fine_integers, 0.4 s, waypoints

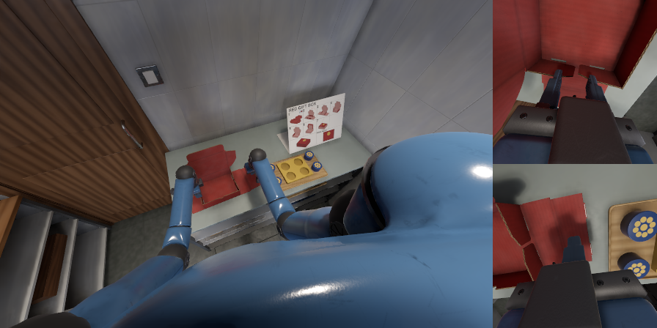R 523 -223 75, 22 1 -97, 2 -100 0, 0. L 516 95 69, 8 0 -100, -100 -1 -8, 44. Base. Camera 86 -25 898, 51 -19 -84, -35 -94 0
52261,-22328,7507,-31163,-354,-3511,0,51625,9467,6918,-21957,21646,-913,4378,0,0,0

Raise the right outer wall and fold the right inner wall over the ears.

52139,-26618,3488,-31235,-350,-3392,0,52137,9526,4939,-21822,21374,-1218,4187,-6,2,-1
